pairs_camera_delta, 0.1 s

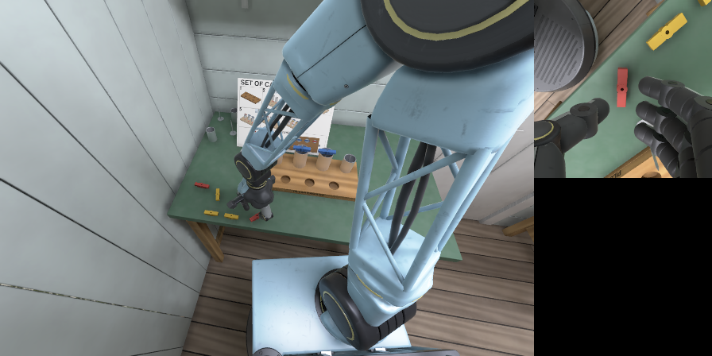R -34 106 775, -2 54 84, -57 -70 44, 30, tips 0 -28 176, 30 25 178, 0 25 178, -30 26 178. Base. Camera 745, 0 -58 -82

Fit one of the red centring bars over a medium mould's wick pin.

position x=-5 y=+14 z=+15 rotation rx=-0.4 ry=-0.8 rz=-0.1 grip=+1 thumb thumb_x=+0 thumb_y=+0 thumb_z=+0 index index_x=+0 index_y=+0 index_z=+0 middle middle_x=+0 middle_y=+0 middle_z=+0 ring ring_x=+0 ring_y=+0 ring_z=+0 | base forward=+0 left=+0 turn_left=+0.0
